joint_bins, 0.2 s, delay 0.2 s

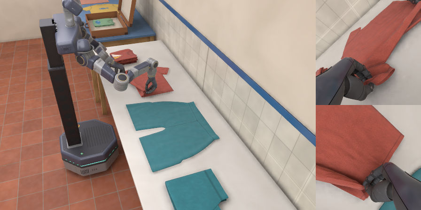R joints 46 71 -84 74 72 -93 28, 478 -259 40, -64 0 -77, 77 0 -64, 0, tips 17 52 119, 22 58 126, 3 54 125, -12 50 122, -27 52 110. L joints 30 41 -105 120 1 -101 82, 347 22 20, 2 0 -100, -100 1 -2, 0, tips 16 -42 122, 21 -58 125, 4 -56 124, -12 -53 121, -27 -55 110. Torso joints 543. Base. Camera -13 -1881 1226, 27 74 -62, 94 -33 1

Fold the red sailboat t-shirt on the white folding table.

128 128 128 128 128 128 128 0 128 128 128 128 128 128 128 128 128 128 128 128 128 128 128 125 130 137 131 133 123 124 0 128 126 128 128 128 128 128 128 128 128 128 128 128 128 128 128 128 128 128
